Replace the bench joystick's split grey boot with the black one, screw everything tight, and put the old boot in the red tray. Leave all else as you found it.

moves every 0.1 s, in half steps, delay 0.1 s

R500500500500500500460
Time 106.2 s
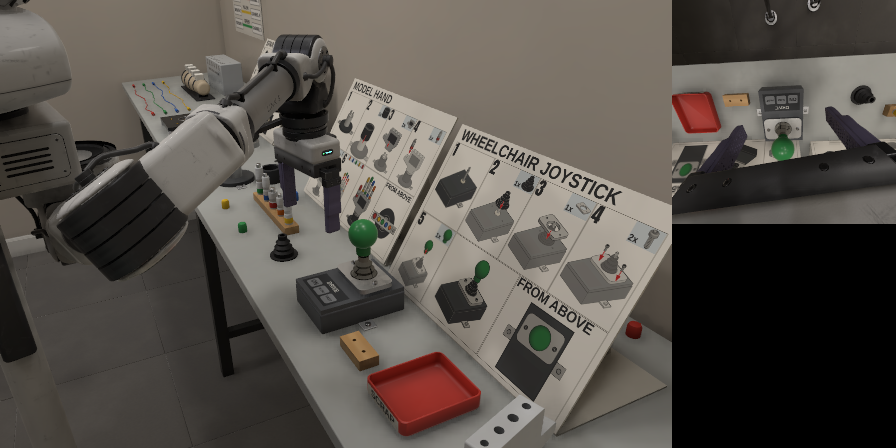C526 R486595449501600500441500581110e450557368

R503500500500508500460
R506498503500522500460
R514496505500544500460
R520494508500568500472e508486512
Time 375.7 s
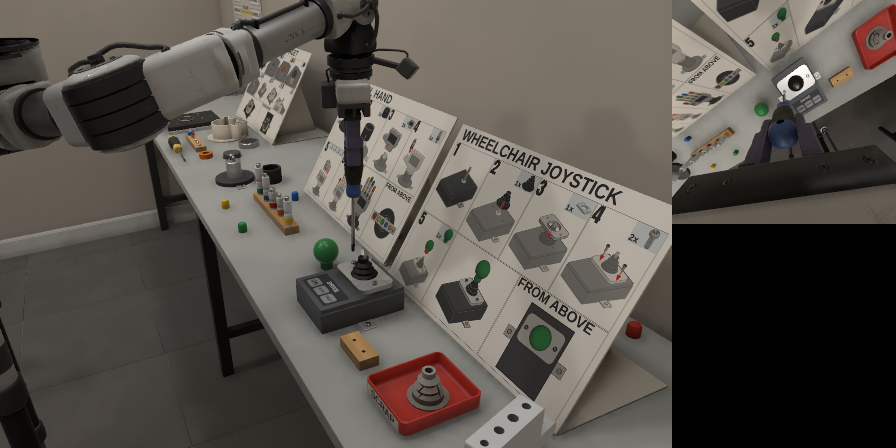C526 R502579465500600500515500401031e439538403

R500514500501460499500e498512496
R500506500500480500500
hold
R500498500
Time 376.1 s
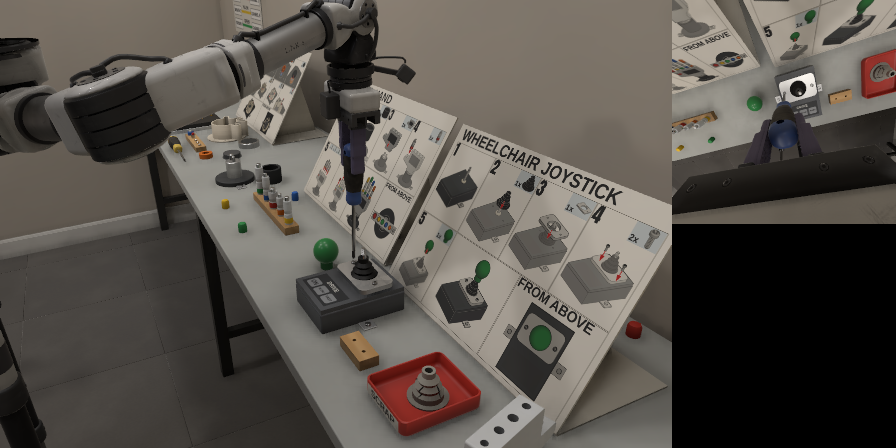C526 R502582465500600500539500408031e439541402

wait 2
R500502500
R501506499
R501510499
R500510500
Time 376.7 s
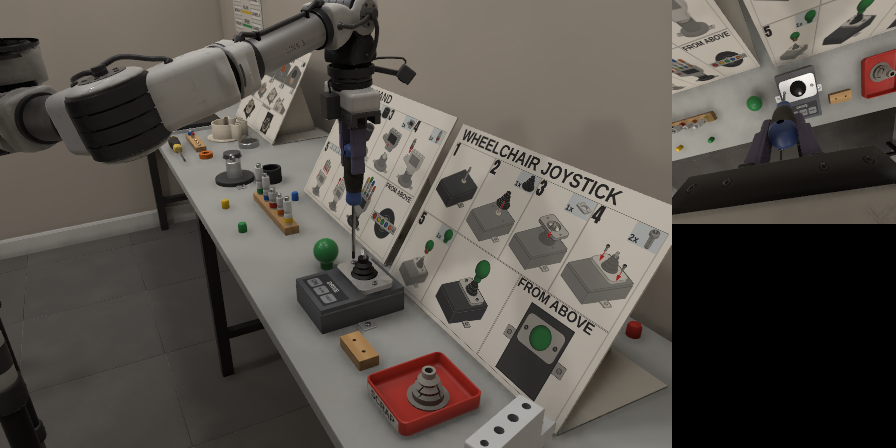C526 R502582465500600500539500408031e440541402

R499510501
R500508500
hold
R500506500500506500500
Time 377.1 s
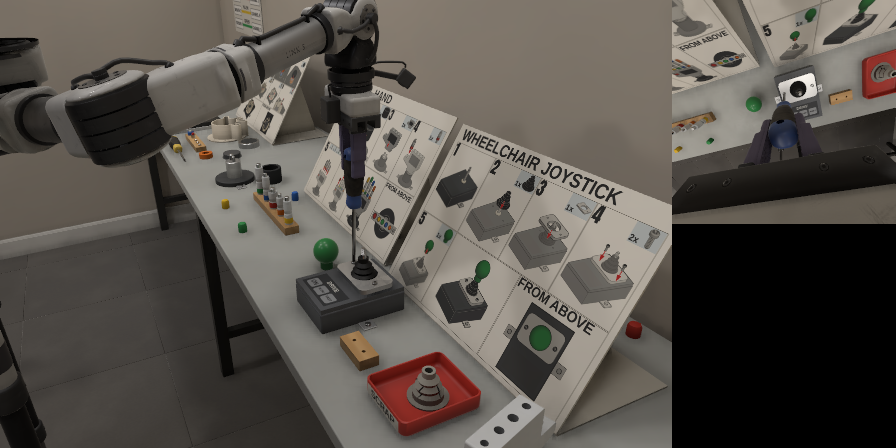C526 R502584465500600500539500408031e440542402

R500506500500542500500
R501506499500582500500e496488499
R501506499500606500500
R501508499500612500500
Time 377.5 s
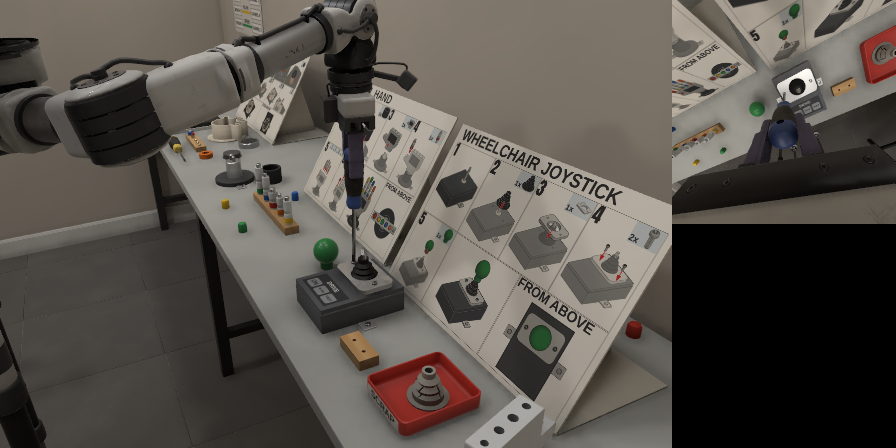C526 R502584465500600500513500401031e439541402

R501508499499612501500e496486499
R501508499500604500500e496482499
R500506500500568500500e497492497
R500506500500530500500
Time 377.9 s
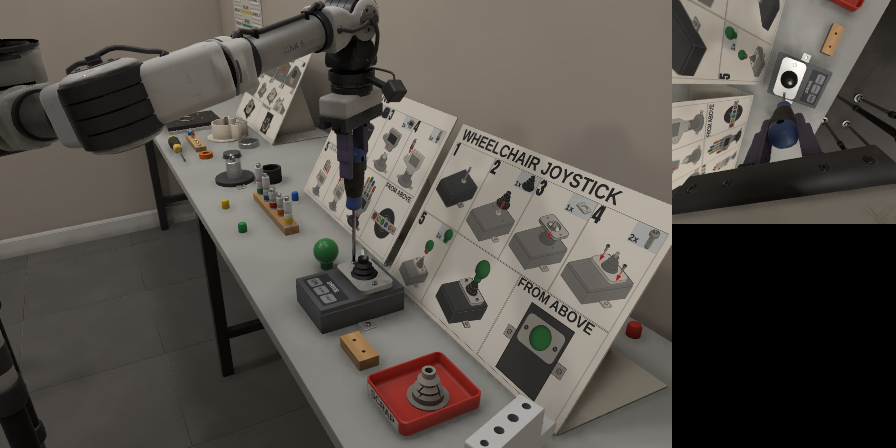C526 R502584464500600500442500419031e438538402

hold
hold
R500504500500538500500
R500504500500578500500e496488499
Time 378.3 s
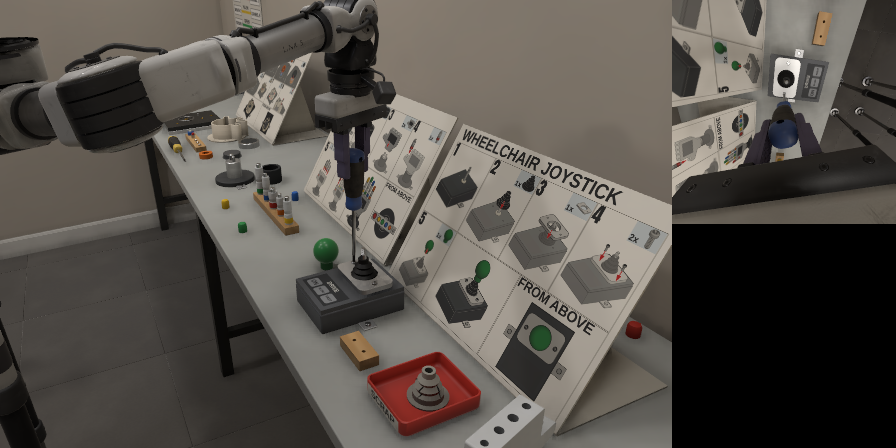C526 R502584464500600500432500427031e438538401

R500504500500600500500
R500504500500596500500e493482499
R500504500500562500500
R500504500500528500500
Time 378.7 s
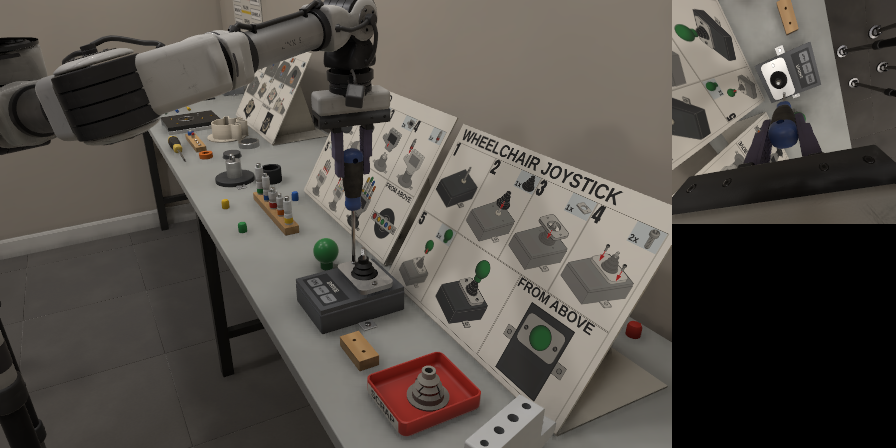C526 R502584464500600500403500476031e438535402

hold
hold
hold
R500504500500538500500
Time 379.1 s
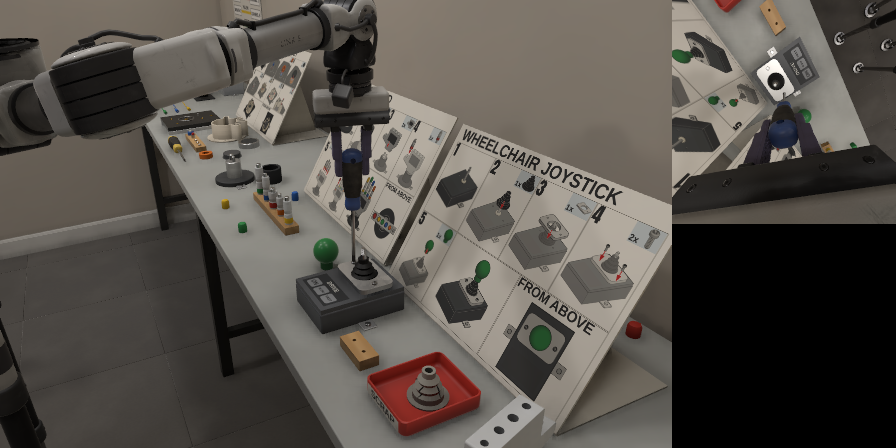C526 R502584464500600500401500489031e437534402

R500504500500576500500e496490499
R500504500500600500500
R500504500500596500500e493482499
R500504500500564500500
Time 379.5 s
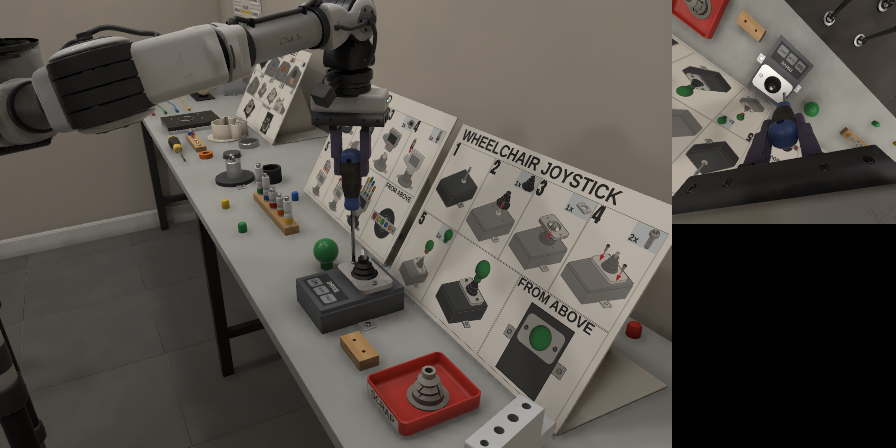C526 R502584464500600500404500529031e437533402

hold
R500504500501506499500
hold
hold
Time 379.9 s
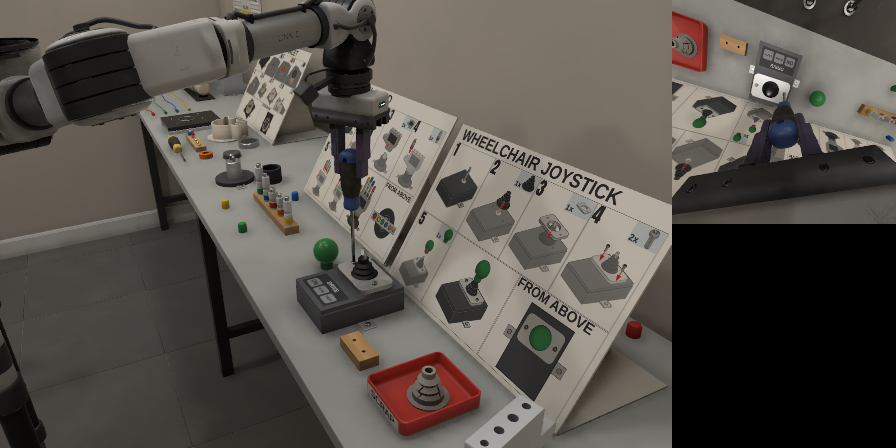C526 R502584464500600500416500555031e436531402

R501504501500538500500
R501504501500578500500e496486502
R500504500500600500500
R500504500500596500500e492474503
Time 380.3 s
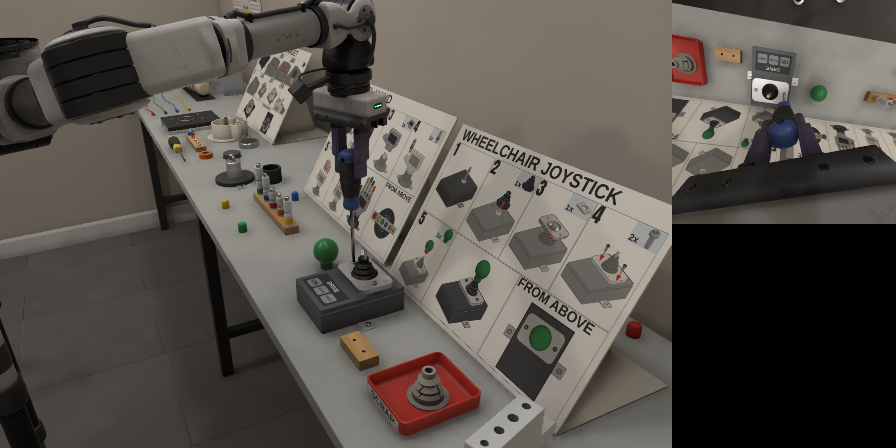C526 R501584464500600500432500573031e436530402

R500504500500564500500
hold
R501504501
hold
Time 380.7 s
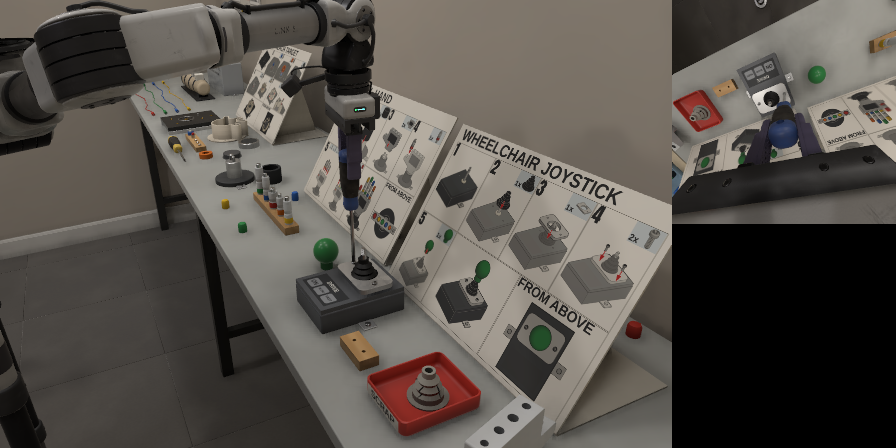C526 R501584464500600500471500596031e435526402

hold
R500504500500540500500
R500504500500578500500e499500499
R500504503500600500500e500506497
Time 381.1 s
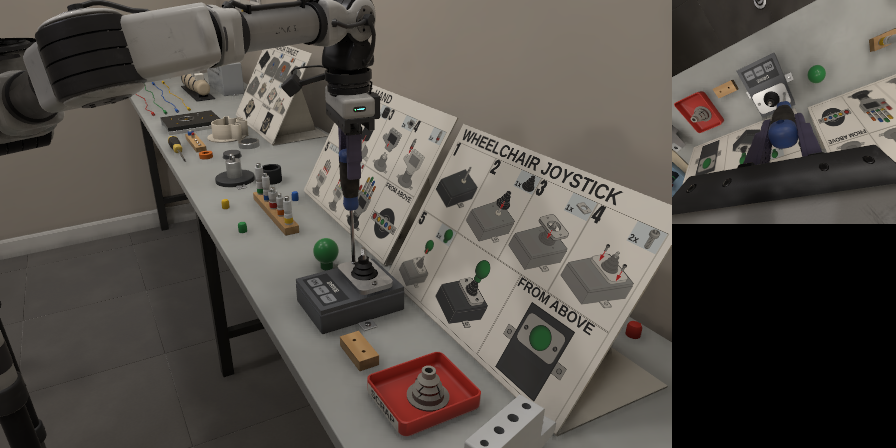C526 R501584465500600500478500598031e435526403

R501504501500596500500
R501504501500564500500
hold
hold
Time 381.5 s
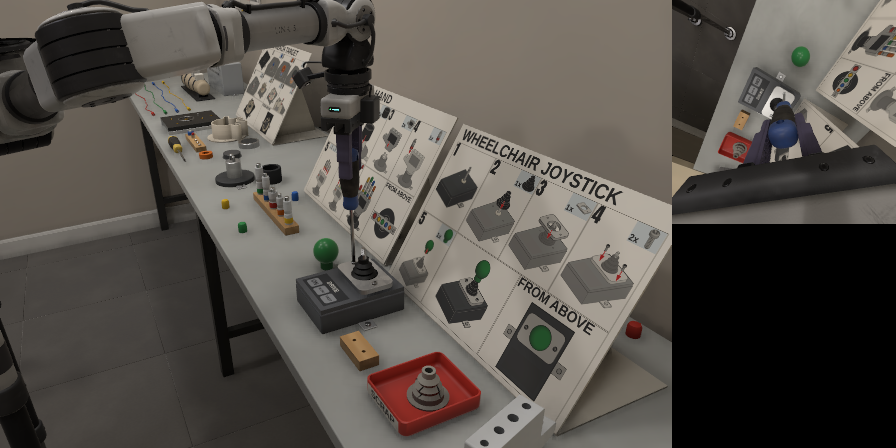C526 R501584465500600500537500593031e435526403

hold
R501504501500548500500
R501504501500586500500e504510498
R501504501500572500500
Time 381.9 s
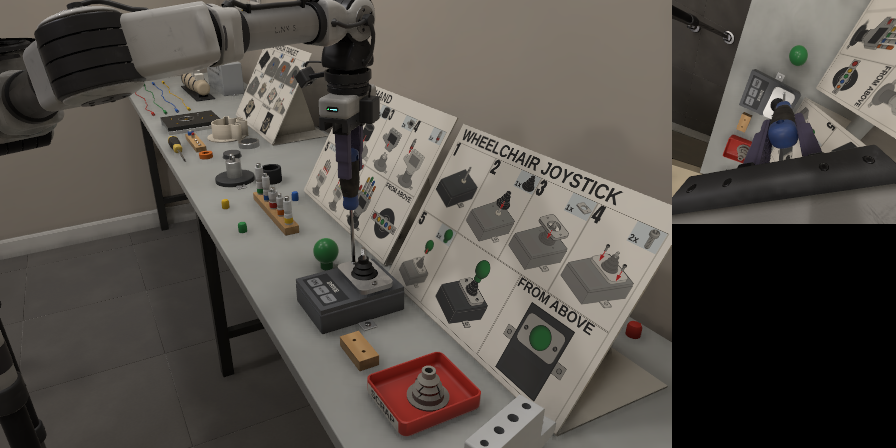C526 R501584465500600500547500588031e435525403

R501504501500532500500
hold
R500504500
hold
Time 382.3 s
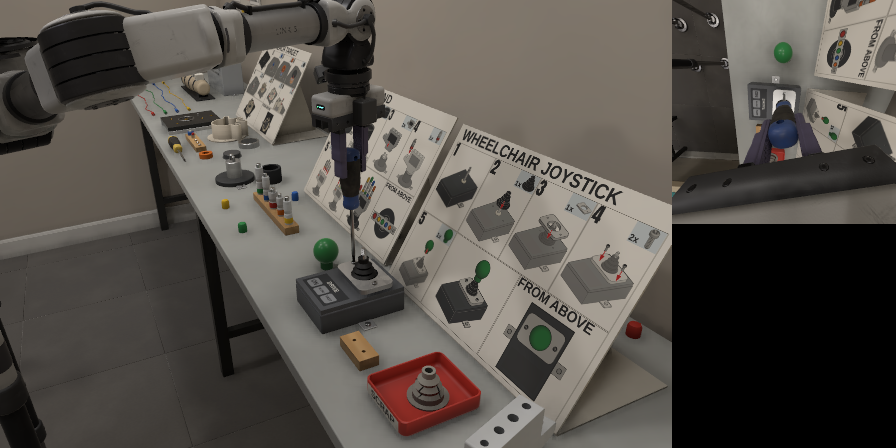C526 R501584465500600500572500569031e436527403

R500504500500522500500
R501504501500558500500
R501504501500588500500
R503504500500600500500e503508500
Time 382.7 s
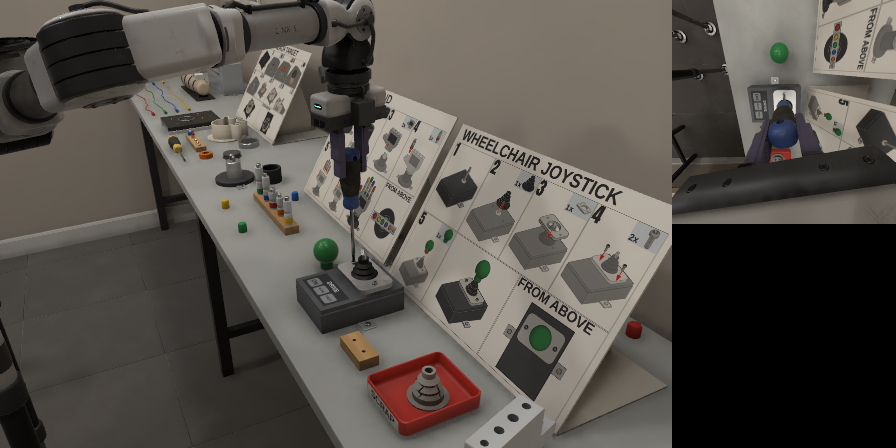C526 R501584465500600500583500556031e435526403

R503504500500582500500
R503504500500546500500
hold
hold
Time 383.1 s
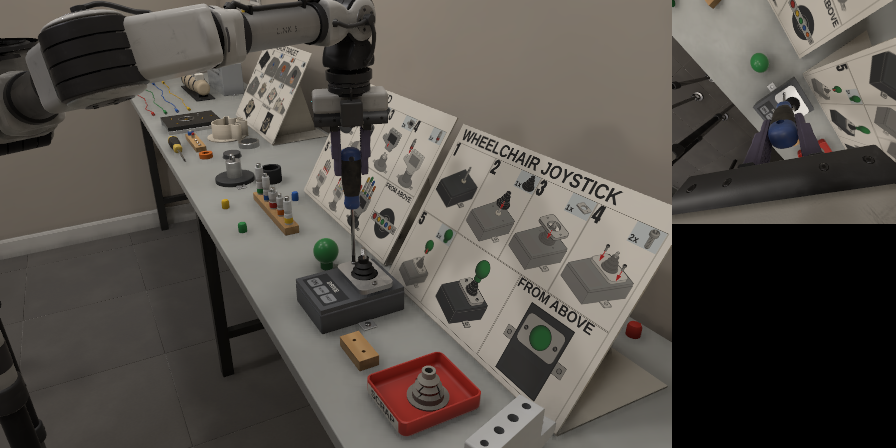C526 R502584465500600500600500508031e436526403

hold
R501504499500548500500
R503504500500586500500
R503504500500572500500
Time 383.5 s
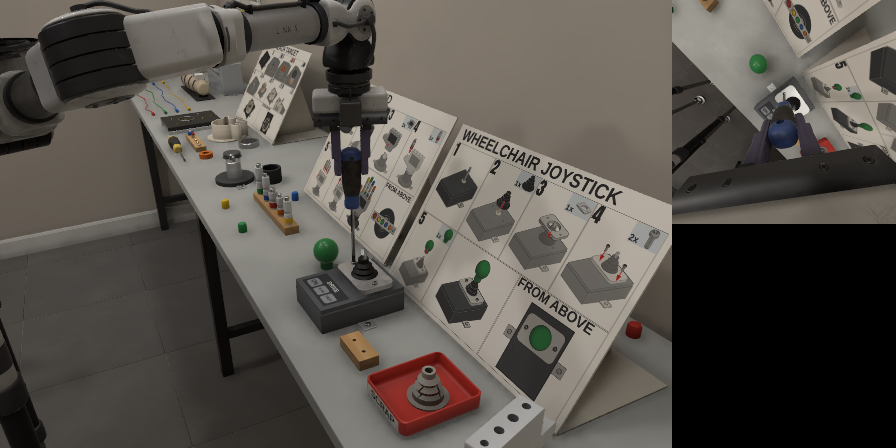C526 R502584465500600500600500497031e436526403

R501504501500532500500
hold
R500504500
hold
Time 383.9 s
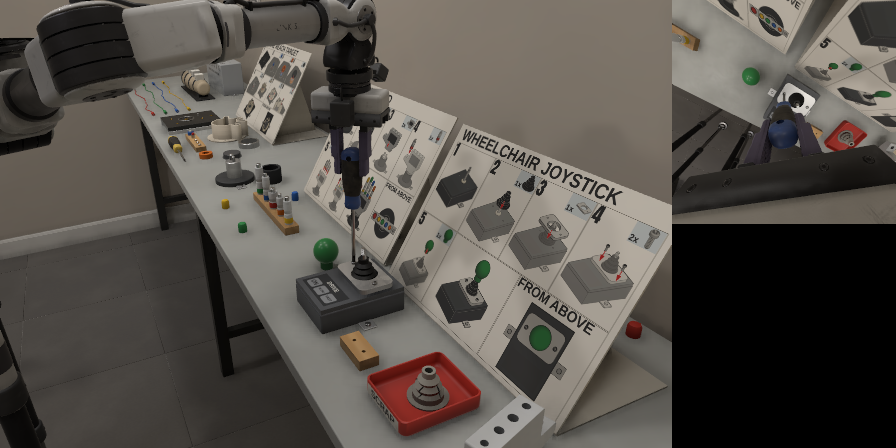C526 R502584465500600500594500467031e435525404

R501500499
R500494500
R500492500500478500500e499496501
R500490500500436500500e501504499
R499492499500402500500e504516496
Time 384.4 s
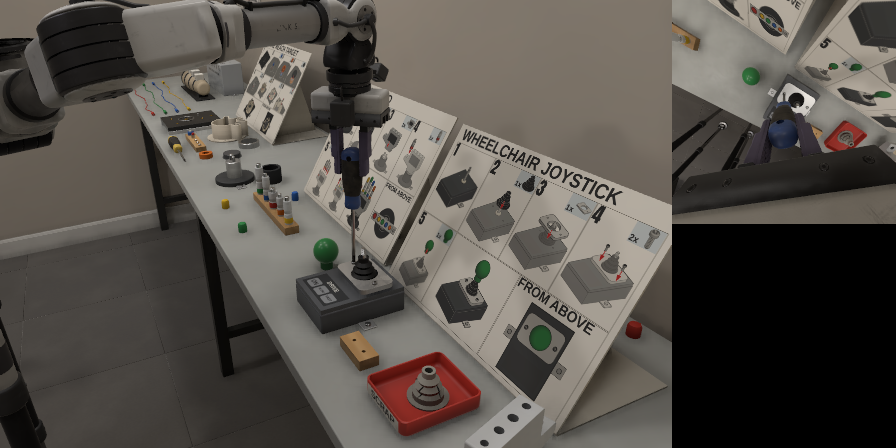C526 R502584465500600500596500471031e435525404

R499500499500390500500e505528491
R499502499500388500500
R497500500500388500500e504526493
R499500499500388500500e503522494
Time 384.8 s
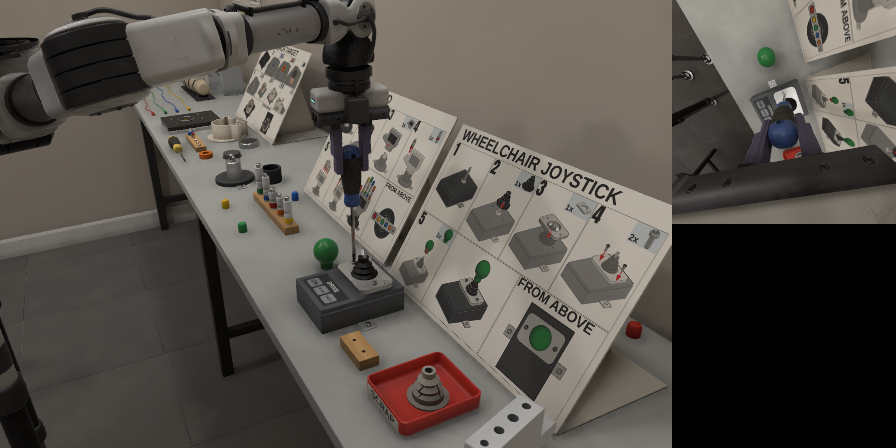C526 R502583465500600500591500540031e436529402

R499500499500388500500e501518496
R500500497500386500500
R500498497500386500500e503518497
R500498497500386500500
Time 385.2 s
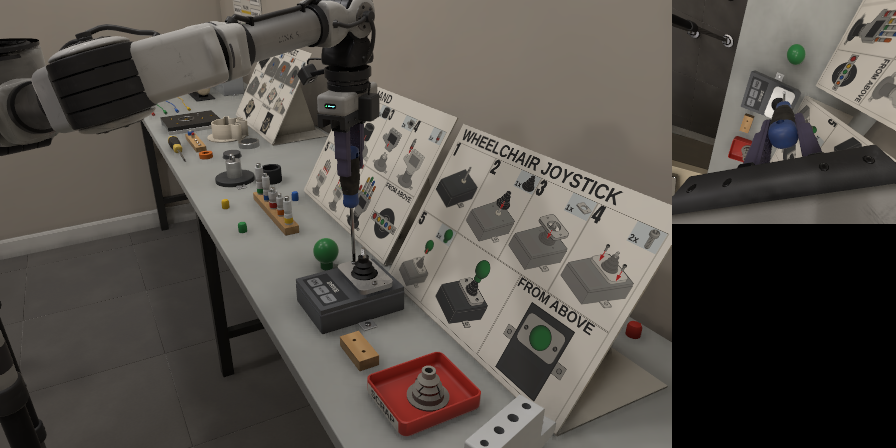C526 R501583465500600500536500593031e437534402

R501500499501388499500e503516497
R501500499500388500500
R501500499500386500500e503512500
R501500499500386500500
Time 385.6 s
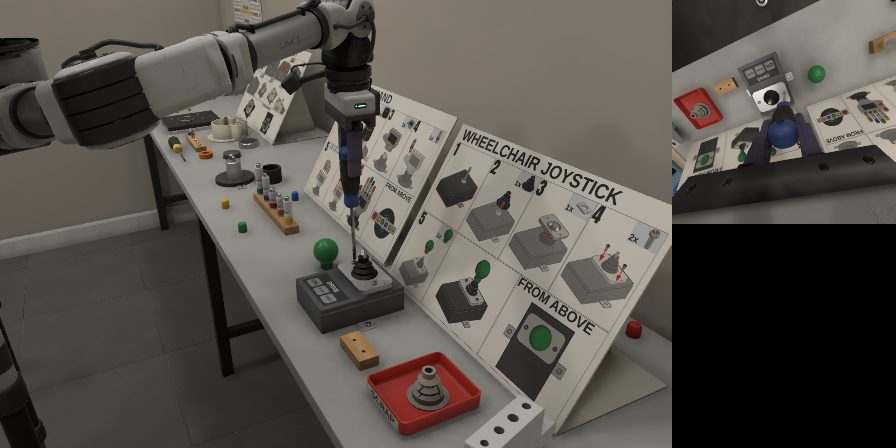C526 R501583464500600500460500592031e438537401

R501500499500386500500e503514500
R503500500500410500500
R501500501500452500500
hold
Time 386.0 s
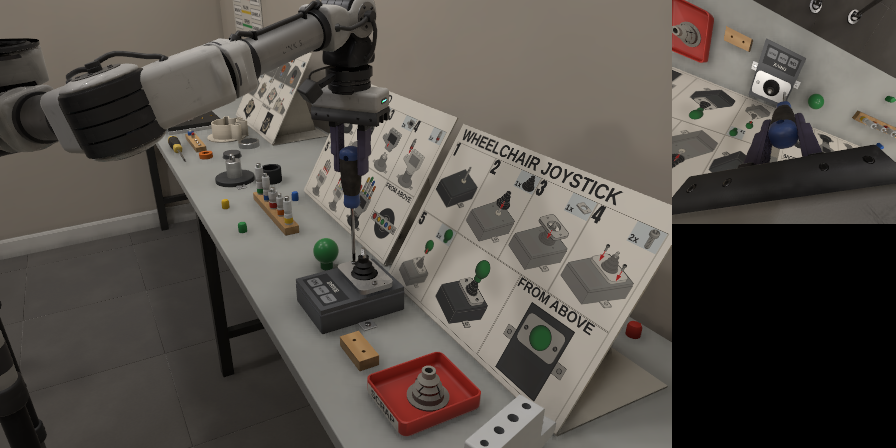C526 R502583464500600500409500540031e439540401

hold
hold
R500506500
R500512500
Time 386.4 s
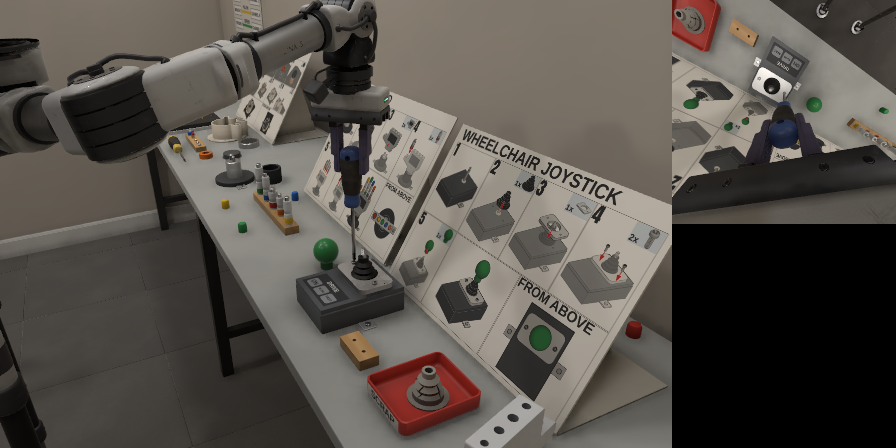C526 R502583464500600500406500535031e439541401

hold
R501506499501506499500
R500506500500546500500e496496496
R500506500500582500500
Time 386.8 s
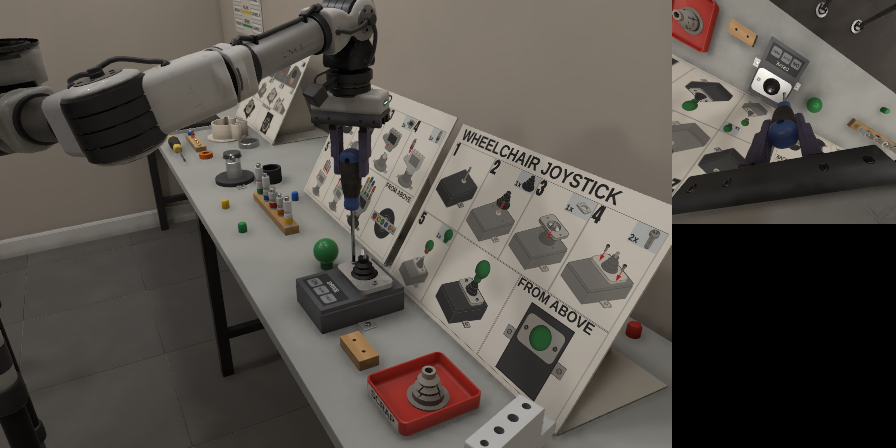C526 R502584464500600500407500537031e439541401

R500506500500570500500
R500506500500532500500
hold
hold
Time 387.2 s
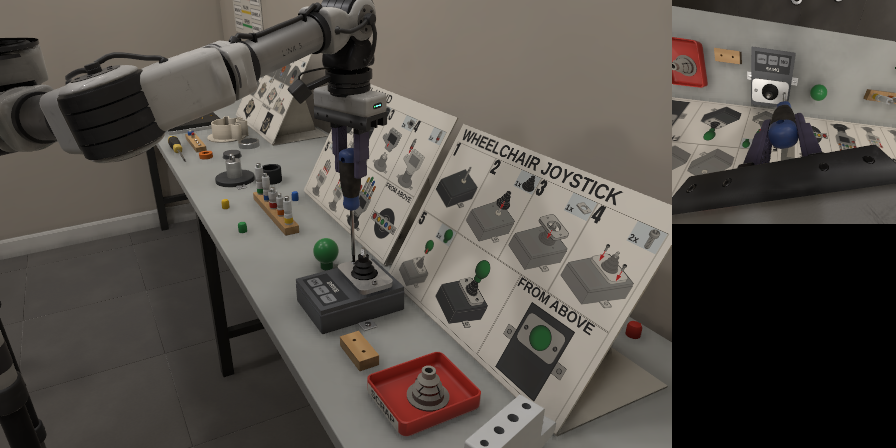C526 R501584464500600500428500569031e438540401

hold
R500506500500538500500e496488499
R500506500500578500500
R500506500500600500500
R500506503500596500500e497488500
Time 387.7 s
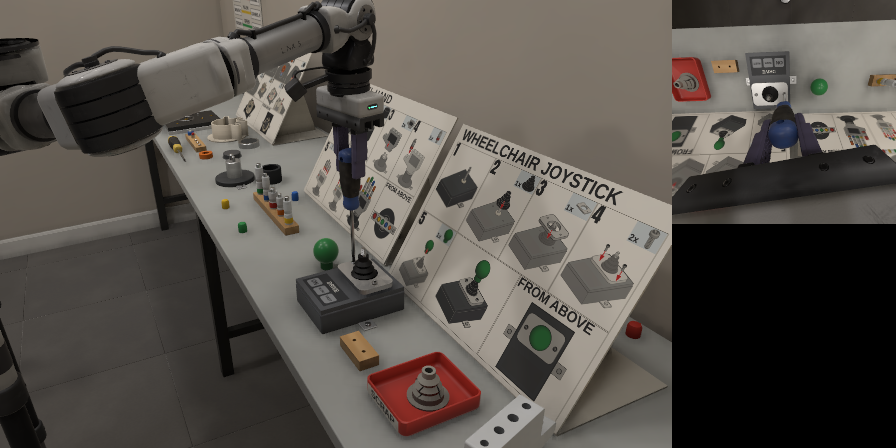C526 R501584464500600500447500584031e438539401

R501506501500564500500
hold
hold
hold
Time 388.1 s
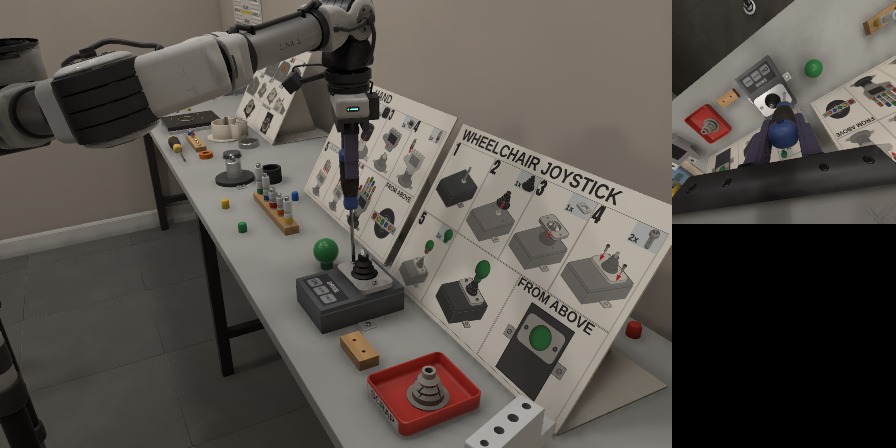C526 R501584465500600500489500599031e438537401

R500506500499540499500
R501506501499578499500
R501506501500600500500e496482502
R501506501500596500500
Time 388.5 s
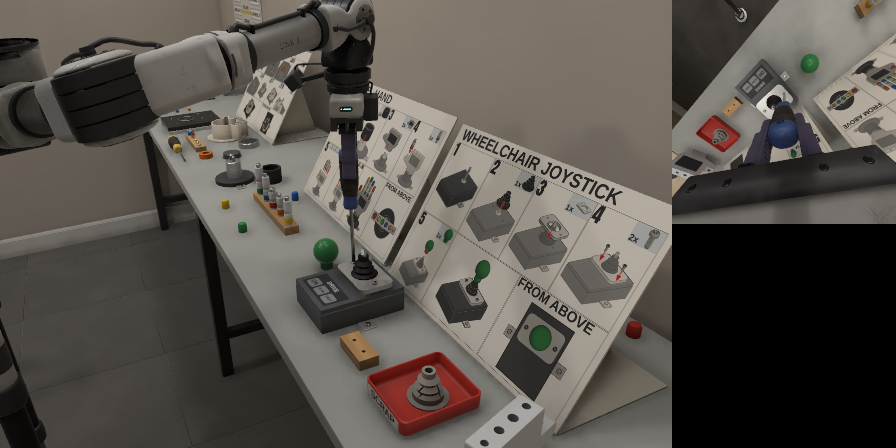C526 R501584465500600500513500599031e438536401

R500504500500564500500
hold
R501504499500514500490
R501504499500508500490
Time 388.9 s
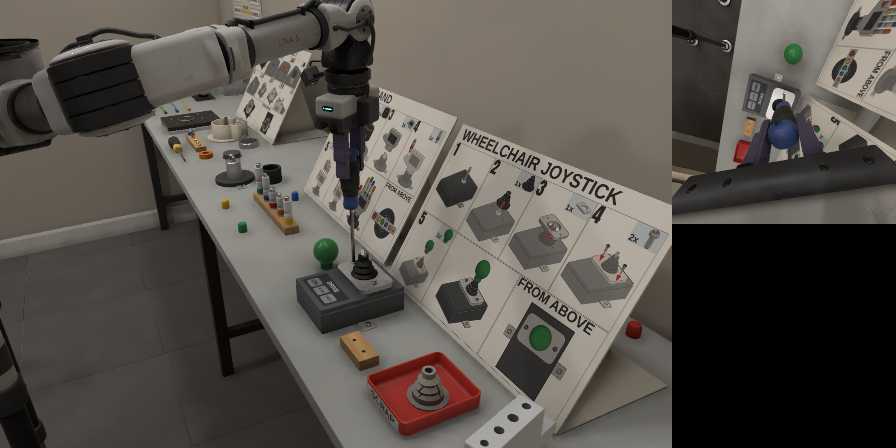C526 R501584465500600500552500585033e437534401

R500504500500508500490
hold
hold
hold
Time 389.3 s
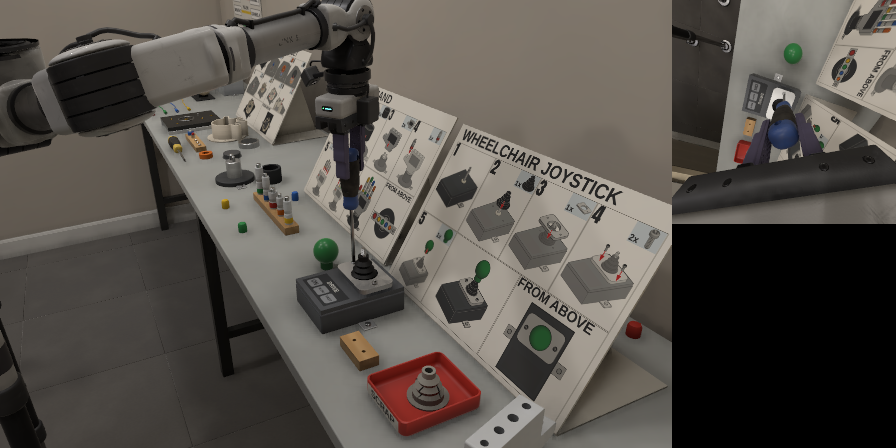C526 R501584465500600500553500585033e437534401

hold
R501504499500498500500
R501500499500490500500
R501488499500490500500
R500470500
R500440500e498468509
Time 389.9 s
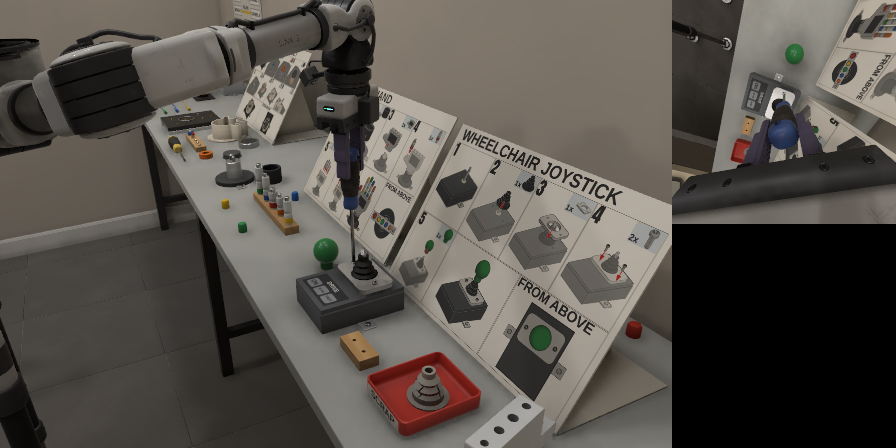C526 R501584465500600500549500587033e437534401

R496420507500498500500e498456514
R482420535500488500500e502458521
R463438567500476500500e510468528
R448464593500466500500e520480534
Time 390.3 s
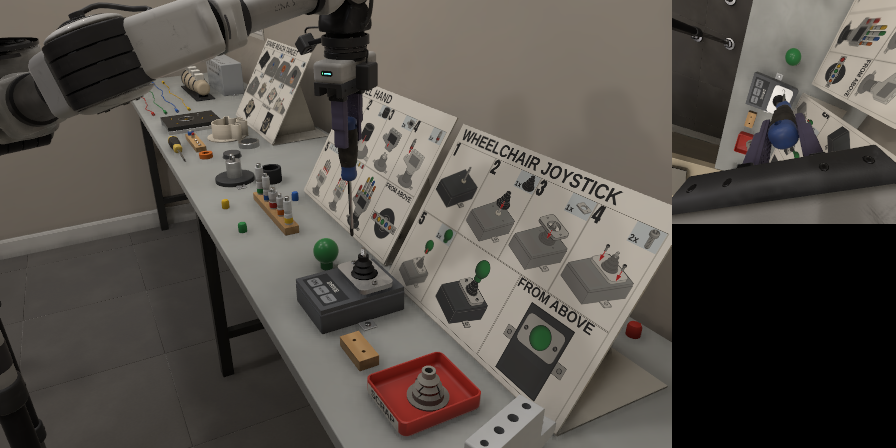C526 R500570467500600500546500589033e437527404

R441486606500462500500e526488540
R437500611500462500500e532494545
R437500613500462500500e535498551
R437500613500460500500e537494561
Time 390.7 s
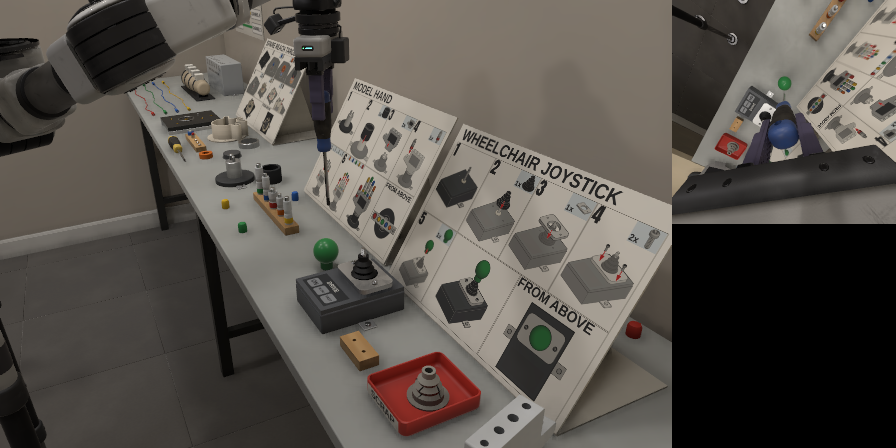C526 R489565487500600500523500597033e442524412

R436500612501460501500e536492568
R436500612501460501500e536494573
R437500611501460501500e536498579
R439500612500460500500e534498588
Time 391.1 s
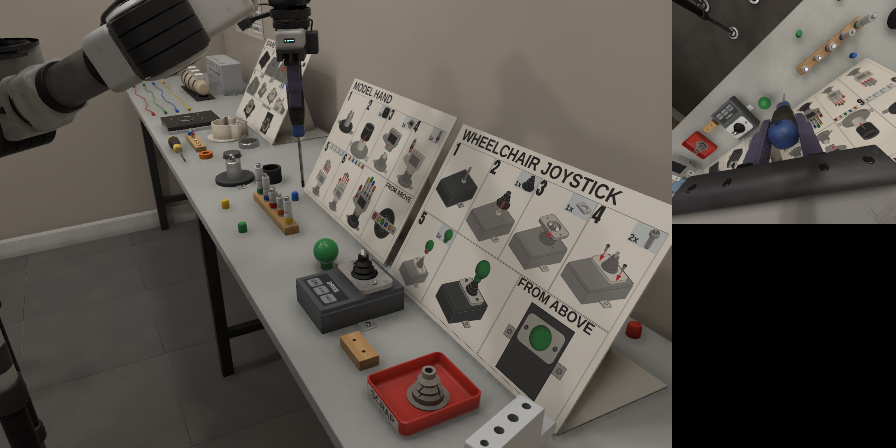C526 R476565510500600500495500600033e449522425

R440500608500462500500e528496591
R447500597500466500500e522498585
R454500580500472500500e516498571
R467500560501480501500e510500552
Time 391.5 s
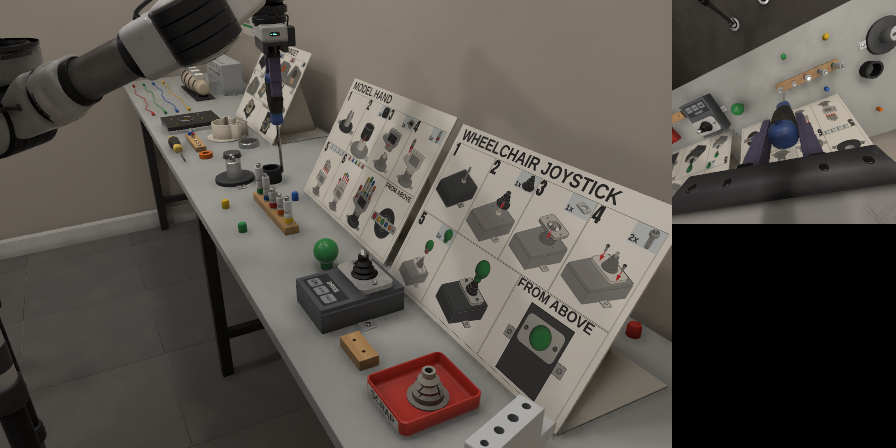C526 R464565531500600499469501595033e455522443

R479498538501486501500
R489498517
R497498506
hold
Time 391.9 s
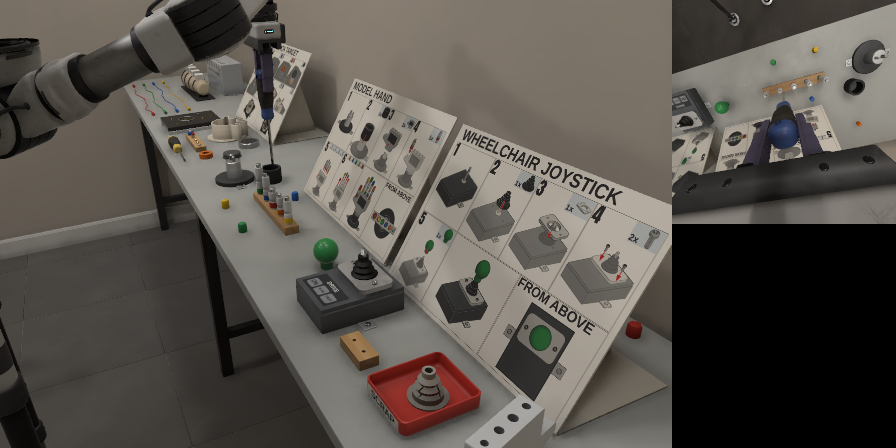C526 R459565540500600500459500591033e456522451

R500500500
hold
B501501500
B503505500
B506511500
B509517500
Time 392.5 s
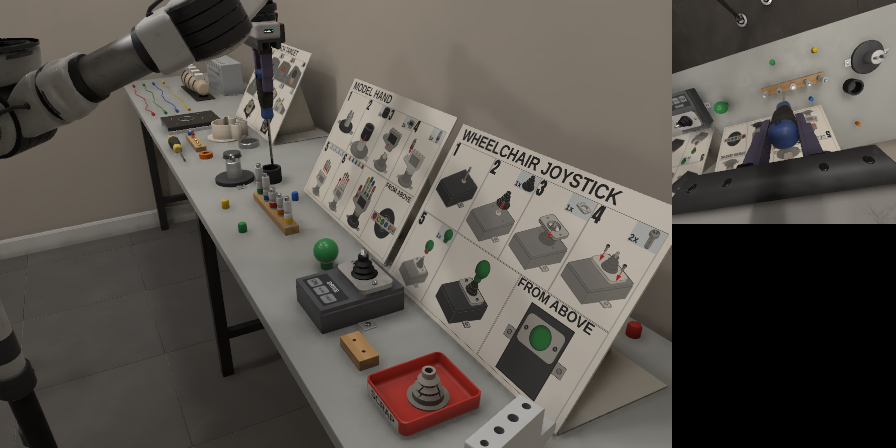C526 R459565541500600500459500591033e456522452

B513522500
B516527500
B519532500
B520536500
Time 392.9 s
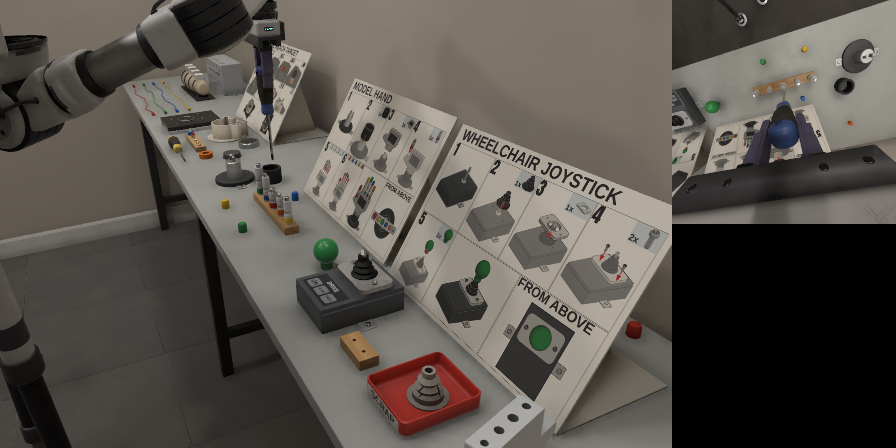C526 R458565550500600500459500591033e455522461

B522539500
B524542500
B526544500
B527546500
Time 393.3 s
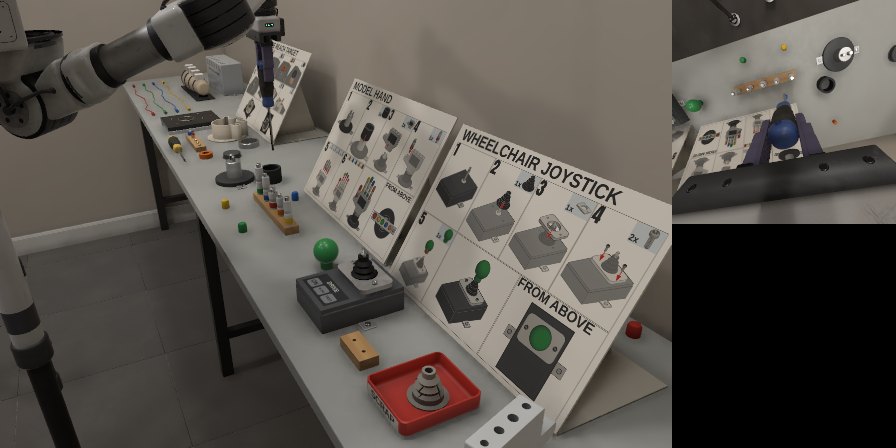C526 R456565568500600500459500591033e453522479

B527546500
B526546500
B525544500
B525543500
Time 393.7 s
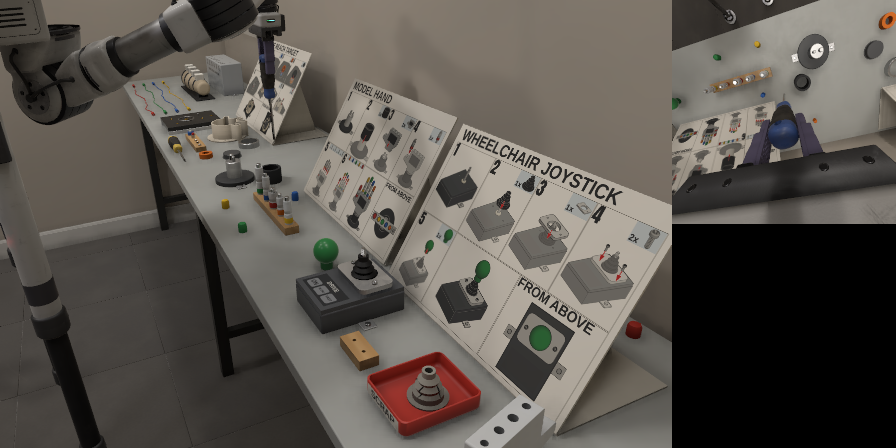C526 R454565589500600500459500591033e451522500

B524541500
B522538500
B519533500
B516529500
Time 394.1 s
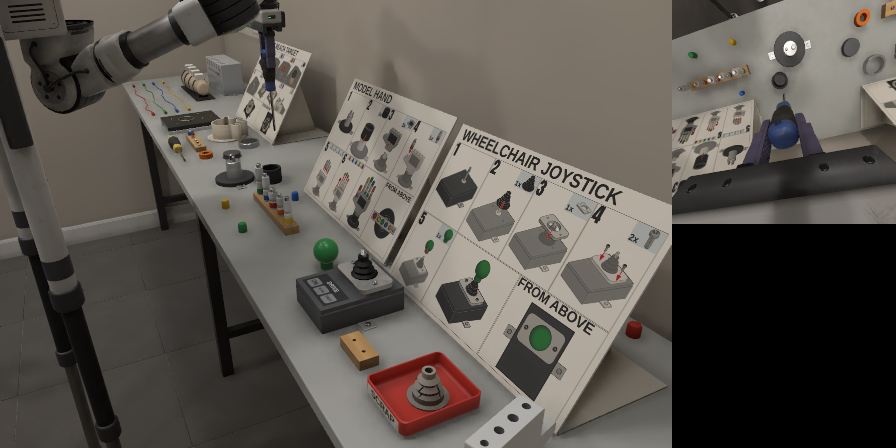C526 R452566609500600500459500591033e449522519

B514524500
B511519500
B508514500
B504508500
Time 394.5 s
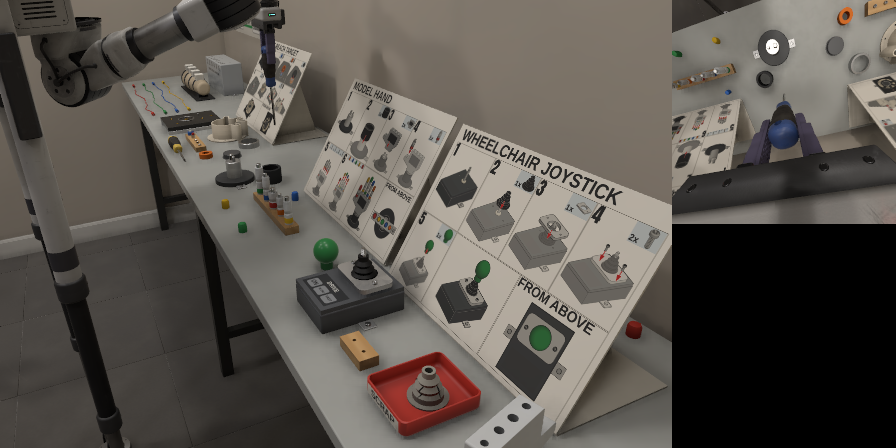C526 R450565620500600500459500591033e448522531

R500498497501500499500
hold
hold
hold
